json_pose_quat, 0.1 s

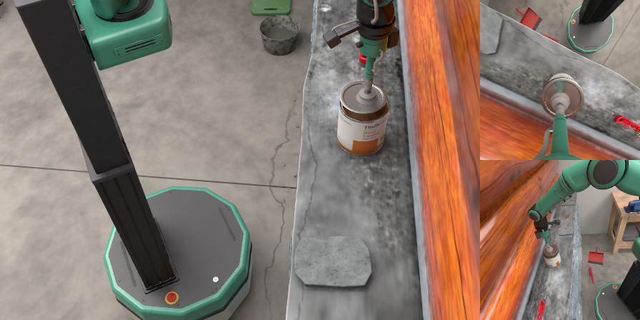R 461 -376 1135, 4 -3 -100, 0 100 -3, 0. Camera -48 -1002 1907, 20 60 -78, 92 -39 -7
{"arm": {"position": [0.461, -0.376, 1.135], "rotation": [0.018, 0.001, 1.000, -0.015], "gripper": 0.000}}

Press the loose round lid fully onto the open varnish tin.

{"arm": {"position": [0.461, -0.376, 1.136], "rotation": [0.020, 0.001, 1.000, -0.016]}}
